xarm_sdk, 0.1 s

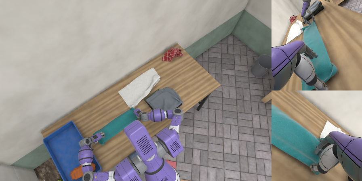R 482 -180 35, 1 0 -100, 100 1 1, 28, tips 15 25 124, 21 68 125, 4 68 125, -13 68 122. L 495 241 63, 2 -1 -100, -12 99 -1, 87, tips 15 5 125, 21 -96 127, 4 -99 126, -13 -99 122. Base. Camera -85 141 1983, 37 -22 -90, -59 -81 -5
right.set_servo_cartesian([482.3, -179.8, 35.2, 179.6, -0.1, 90.7])
right.set_gripper_position(247)
right.move_thumb(15.0, 25.3, 124.5)
right.move_index(20.6, 68.1, 125.2)
right.move_middle(4.1, 68.5, 125.4)
right.move_ring(-12.8, 68.3, 121.6)
left.set_servo_cartesian([495.0, 240.6, 62.9, -179.5, 1.0, -172.9])
left.set_gripper_position(768)
left.move_thumb(15.1, 4.6, 124.7)
left.move_index(20.5, -95.5, 127.1)
left.move_middle(4.0, -98.7, 125.6)
left.move_ring(-12.7, -98.8, 121.7)
base.move(0.0, 0.0, 0.0)

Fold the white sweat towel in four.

right.set_servo_cartesian([482.6, -179.8, 49.2, 178.6, -0.1, 90.7])
right.set_gripper_position(307)
right.move_thumb(15.0, 21.7, 124.4)
right.move_index(20.6, 71.8, 125.2)
right.move_middle(4.1, 71.2, 125.4)
right.move_ring(-12.8, 71.8, 121.6)
left.set_servo_cartesian([499.5, 239.5, 77.9, -178.7, 2.3, -164.9])
left.set_gripper_position(751)
left.move_thumb(15.1, 1.6, 124.7)
left.move_index(20.5, -96.5, 125.1)
left.move_middle(4.0, -94.7, 125.6)
left.move_ring(-12.7, -95.8, 121.7)
base.move(0.0, -0.1, 0.0)
